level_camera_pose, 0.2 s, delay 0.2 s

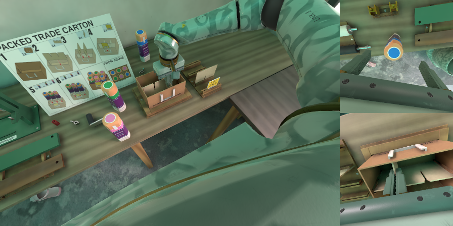R -4 493 422, 0 100 1, -88 0 -48, 2. L -725 377 -51, 0 100 -1, 99 0 13, 110. Base. Camera 584, 0 88 48, 100 0 0
R499623355500600501412500452002 L319594237500600499599500513110 B500500500

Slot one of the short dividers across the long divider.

R499624356500600501412500452020
